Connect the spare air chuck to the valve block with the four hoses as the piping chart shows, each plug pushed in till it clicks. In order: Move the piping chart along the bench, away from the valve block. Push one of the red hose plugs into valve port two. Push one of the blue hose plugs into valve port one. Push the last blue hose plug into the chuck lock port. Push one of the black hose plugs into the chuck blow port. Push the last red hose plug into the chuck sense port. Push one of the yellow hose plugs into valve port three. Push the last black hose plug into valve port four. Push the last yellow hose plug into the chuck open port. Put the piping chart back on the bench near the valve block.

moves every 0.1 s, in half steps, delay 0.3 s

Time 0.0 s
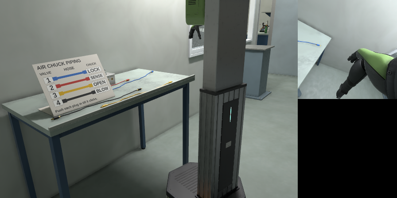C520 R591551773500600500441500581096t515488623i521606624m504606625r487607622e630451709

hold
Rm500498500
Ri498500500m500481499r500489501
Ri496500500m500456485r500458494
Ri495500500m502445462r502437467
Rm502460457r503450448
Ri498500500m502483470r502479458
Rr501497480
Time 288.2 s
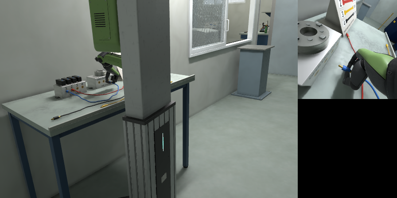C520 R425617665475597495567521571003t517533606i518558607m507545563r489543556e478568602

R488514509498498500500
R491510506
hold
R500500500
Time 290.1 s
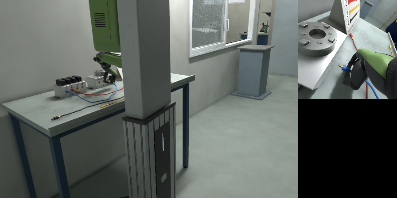C520 R420617669474596492566524571003t517533606i518558607m507545563r489543556e472566604

R490500508
R493498508
R495500505498500500500
R493498506
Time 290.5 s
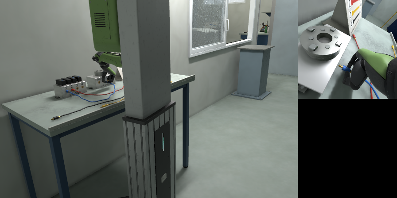C520 R417617671473596491566526571003t517533606i518558607m507545563r489543556e468564605

R493500506
R495500505
R493498506t501504498i501494497
Rt501505498i501493497
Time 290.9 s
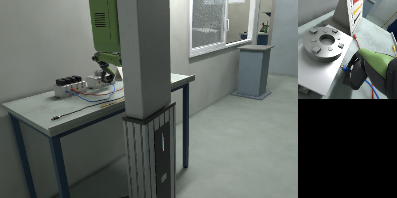C520 R416617672473596490566526571003t517533606i518558607m507545563r489543556e466563606

Rt501506497i501492496
Rt502507497i502492496
Rt502508496i502491495
R497498503t502510495i502489494
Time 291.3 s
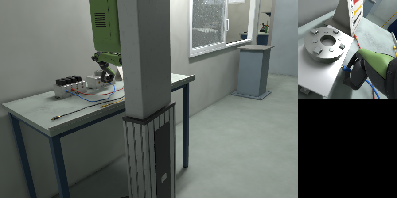C520 R415617673472596489566527571003t516533606i518558607m507545563r489543556e465562607

R497498503500500500500t503517491i503483489r500500501
Rt504521488i505480486
Rt505522487i505479485
R495496503r500500499
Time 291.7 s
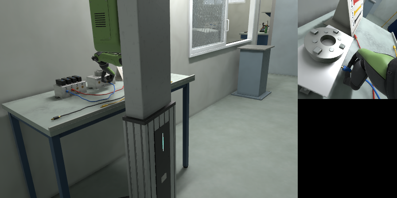C520 R415617673472596489566527571002t516534606i518558607m507545563r489543556e465562607

R493496504
R489496506500500502500i505479486
R486496509
R486496509
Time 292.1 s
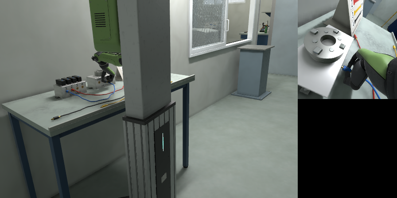C520 R415617673472596489566527570002t516534606i519557607m507545563r489543556e464562607

R485496507498500502500
R484494510
R480494512
R480494512500498502500
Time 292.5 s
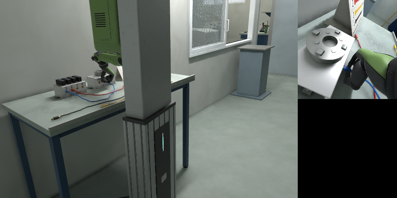C520 R414617674472595489566528570001t516535606i518557607m507545563r489543556e463561607

R479494515500498502500
R477494515
R473492518500498502500
R471492518
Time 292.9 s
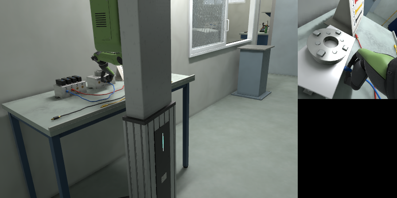C520 R414617674471595488566529569001t515535605i518558607m507545563r489543556e461560608

R495506503500500500500 B500500500
hold
hold
hold
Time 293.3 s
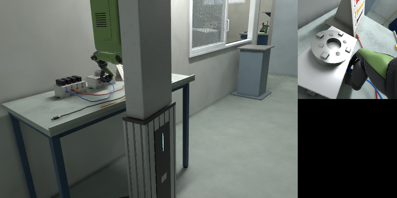C520 R412617675471595487566530569001t513536605i518558607m507545563r489543556e459559609

R496504501
R497504503
R497502503500500500500
hold
